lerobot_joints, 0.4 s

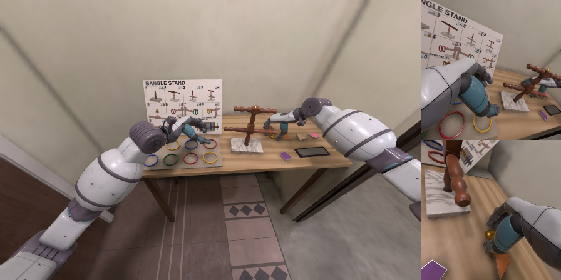R joints 83 48 -50 81 79 -62 -24, 848 -306 20, -1 0 -100, 71 71 -1, 42, tips 21 27 153, 33 89 154, 9 89 154. L joints 50 36 -23 125 41 -59 75, 692 60 141, 15 -81 -57, -98 -18 0, 67, tips 22 -14 153, 30 -102 155, 6 -102 155. Torso joints 400. Base. Camera 230 6 555, 72 5 -70, 7 -100 0
{"right_j1.pos": 82.9, "right_j2.pos": 47.9, "right_j3.pos": -50.4, "right_j4.pos": 81.2, "right_j5.pos": 79.2, "right_j6.pos": -62.0, "right_j7.pos": -24.4, "right_grip.pos": 35, "right_thumb_x.pos": 21.5, "right_thumb_y.pos": 27.0, "right_thumb_z.pos": 152.9, "right_index_x.pos": 33.2, "right_index_y.pos": 89.3, "right_index_z.pos": 154.4, "right_middle_x.pos": 8.9, "right_middle_y.pos": 89.0, "right_middle_z.pos": 153.9, "left_j1.pos": 49.9, "left_j2.pos": 36.2, "left_j3.pos": -22.9, "left_j4.pos": 125.4, "left_j5.pos": 41.1, "left_j6.pos": -58.6, "left_j7.pos": 74.7, "left_grip.pos": 57, "left_thumb_x.pos": 21.5, "left_thumb_y.pos": -14.3, "left_thumb_z.pos": 153.3, "left_index_x.pos": 29.8, "left_index_y.pos": -101.8, "left_index_z.pos": 154.8, "left_middle_x.pos": 6.0, "left_middle_y.pos": -102.3, "left_middle_z.pos": 154.5, "t1.pos": 400.4, "forward.pos": 0.0, "left.pos": 0.0, "turn_left.pos": 0.0}

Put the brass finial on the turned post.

{"right_j1.pos": 83.0, "right_j2.pos": 47.9, "right_j3.pos": -50.4, "right_j4.pos": 81.3, "right_j5.pos": 79.1, "right_j6.pos": -62.1, "right_j7.pos": -24.4, "right_grip.pos": 19, "right_thumb_x.pos": 21.5, "right_thumb_y.pos": 38.1, "right_thumb_z.pos": 152.9, "right_index_x.pos": 33.2, "right_index_y.pos": 78.0, "right_index_z.pos": 154.5, "right_middle_x.pos": 8.9, "right_middle_y.pos": 77.8, "right_middle_z.pos": 153.9, "left_j1.pos": 49.9, "left_j2.pos": 36.2, "left_j3.pos": -22.9, "left_j4.pos": 125.4, "left_j5.pos": 41.1, "left_j6.pos": -58.7, "left_j7.pos": 74.7, "left_grip.pos": 57, "left_thumb_x.pos": 21.7, "left_thumb_y.pos": -14.1, "left_thumb_z.pos": 153.4, "left_index_x.pos": 29.7, "left_index_y.pos": -102.0, "left_index_z.pos": 154.8, "left_middle_x.pos": 5.9, "left_middle_y.pos": -102.4, "left_middle_z.pos": 154.5, "t1.pos": 400.4, "forward.pos": 0.0, "left.pos": 0.0, "turn_left.pos": 0.0}
